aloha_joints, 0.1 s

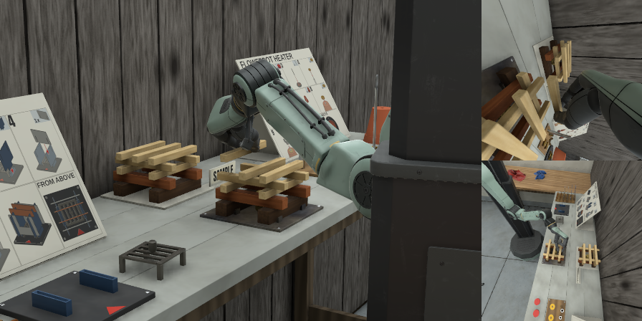R joints -55 20 97 -25 -62 -38, 560 478 137, 75 -21 -63, 27 96 0, 2, tips 20 41 148, 22 71 150, 8 54 76, -13 52 68. Torso joints 670. Base. Camera -994 29 488, 93 28 -23, 29 -96 0
[-0.953, 0.346, 1.696, -0.441, -1.086, -0.662, 0.02, 0.020, 0.041, 0.148, 0.022, 0.071, 0.150, 0.008, 0.054, 0.076, -0.013, 0.052, 0.068, 0.670, 0.000, 0.000, 0.000]

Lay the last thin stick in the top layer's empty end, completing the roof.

[-0.953, 0.344, 1.693, -0.446, -1.082, -0.658, 0.00, 0.021, 0.050, 0.146, 0.023, 0.062, 0.147, 0.008, 0.054, 0.076, -0.013, 0.052, 0.068, 0.670, 0.000, 0.000, -0.001]
